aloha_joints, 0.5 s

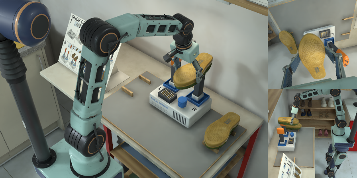R joints -3 12 -8 99 4 52 -9, 555 -29 305, 28 1 -96, -3 100 0, 95. Torso joints 452. Base. Camera -342 -641 1187, 51 54 -67, 71 -71 -3
[-0.055, 0.216, -0.144, 1.735, 0.076, 0.912, -0.151, 0.69, 0.452, 0.000, 0.000, 0.000]

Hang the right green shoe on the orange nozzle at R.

[-0.054, 0.218, -0.143, 1.744, 0.077, 0.897, -0.153, 0.62, 0.452, 0.000, 0.000, 0.000]
